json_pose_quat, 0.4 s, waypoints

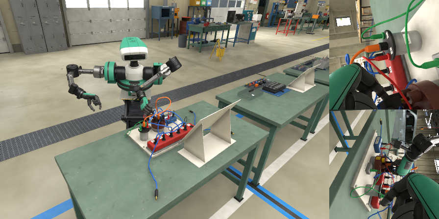R 466 -247 179, 66 40 -64, -42 90 12, 15, tips 15 26 124, 15 69 125, 6 43 74, -10 40 66, -21 39 59. L 497 157 151, 22 77 -60, -96 29 2, 4, tips 15 -32 124, 16 -58 125, 7 -45 63, -10 -43 56, -22 -42 51. Base. Camera 1808 142 917, -87 7 -48, 6 100 4
{"right": {"position": [0.466, -0.247, 0.179], "rotation": [0.401, -0.172, 0.888, 0.148], "gripper": 0.015, "thumb": [0.015, 0.026, 0.124], "index": [0.015, 0.069, 0.125], "middle": [0.006, 0.043, 0.074], "ring": [-0.010, 0.040, 0.066], "little": [-0.021, 0.039, 0.059]}, "left": {"position": [0.497, 0.157, 0.151], "rotation": [0.354, -0.531, 0.720, 0.273], "gripper": 0.004, "thumb": [0.015, -0.032, 0.124], "index": [0.016, -0.058, 0.125], "middle": [0.007, -0.045, 0.063], "ring": [-0.010, -0.043, 0.056], "little": [-0.022, -0.042, 0.051]}, "base": [0.000, 0.000, 0.000]}

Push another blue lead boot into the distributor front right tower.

{"right": {"index": [0.014, 0.069, 0.125], "middle": [0.006, 0.044, 0.074], "ring": [-0.010, 0.040, 0.065]}, "left": {"position": [0.497, 0.157, 0.146], "rotation": [0.354, -0.532, 0.719, 0.273], "gripper": 0.000, "thumb": [0.018, -0.046, 0.120], "index": [0.018, -0.044, 0.120], "ring": [-0.011, -0.043, 0.055]}}
